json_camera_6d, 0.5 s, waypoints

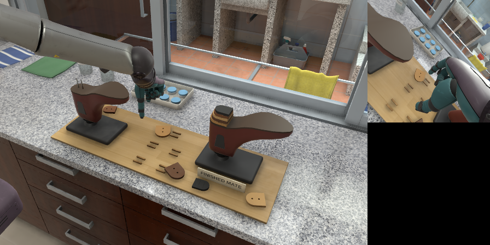R -120 -53 1018, -5 80 60, 14 -59 79, 50, tips 15 2 125, 15 90 126, 6 43 74, -10 40 66, -21 39 59. Base. Camera 785, 0 -79 -61
{"arm": {"position": [-0.120, -0.053, 1.018], "rotation": [-0.988, -0.125, 0.087, 0.144, -0.590, 0.794], "gripper": 0.050, "thumb": [0.015, 0.002, 0.125], "index": [0.015, 0.090, 0.126], "middle": [0.006, 0.043, 0.074], "ring": [-0.010, 0.040, 0.066], "little": [-0.021, 0.039, 0.059]}, "base": [0.000, 0.000, 0.000]}

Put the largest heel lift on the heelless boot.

{"arm": {"position": [-0.077, -0.021, 1.153], "rotation": [-0.992, -0.032, -0.119, -0.074, -0.610, 0.789], "gripper": 0.047, "thumb": [0.015, 0.001, 0.124], "index": [0.015, 0.091, 0.125], "middle": [0.006, 0.043, 0.075], "ring": [-0.010, 0.041, 0.066], "little": [-0.021, 0.039, 0.060]}, "base": [0.000, 0.000, 0.000]}
